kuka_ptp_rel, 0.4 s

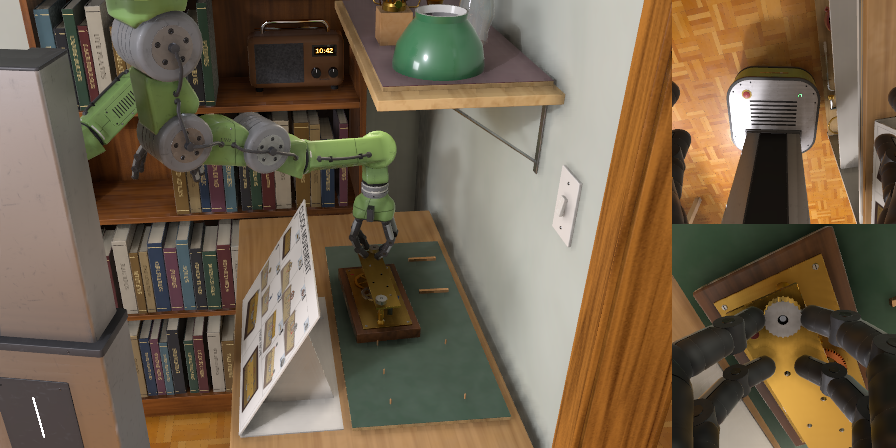R joints 46 4 56 19 152 94 -157, 404 -536 110, 0 0 -100, -13 -99 0, 21, tips 18 -19 147, 18 18 147, -18 15 146, -18 -14 146. L joints -33 10 27 81 107 163 -131, 457 -44 258, 0 0 -100, 0 -100 0, 126, tips 18 74 147, 18 -74 147, -18 -74 147, -18 74 147. Torso joints 848. Base. Camera -1007 -614 983, 86 10 -50, 11 -99 0

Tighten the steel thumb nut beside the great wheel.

R: PTP_REL {A1 -0.39, A2 -0.76, A3 -0.34, A4 1.66, A5 -0.33, A6 0.82, A7 10.01}
R: GRIP(3.2)
R: SET_thumb({thumb_x -0.1, thumb_y 13.5, thumb_z -7.5})
R: SET_index({index_x 0.0, index_y -17.3, index_z -10.7})
R: SET_middle({middle_x 0.0, middle_y -16.4, middle_z -8.8})
R: SET_ring({ring_x 0.0, ring_y 16.3, ring_z -8.8})
L: PTP_REL {A1 0.03, A2 -0.08, A3 0.06, A4 0.04, A5 -0.02, A6 0.03, A7 -0.05}
